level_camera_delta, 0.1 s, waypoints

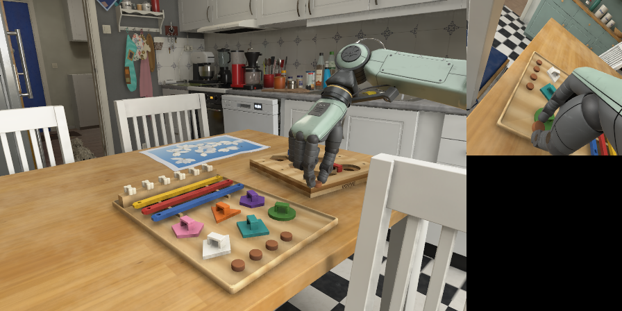R 171 235 623, -1 100 -1, -82 -2 -58, 6, tips 19 37 149, 21 73 151, 8 53 85, -13 49 76. Camera 321, -1 28 96, 100 2 0

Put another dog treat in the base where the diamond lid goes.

R524496575500499499494t500501500i501497500m500500500r500500500
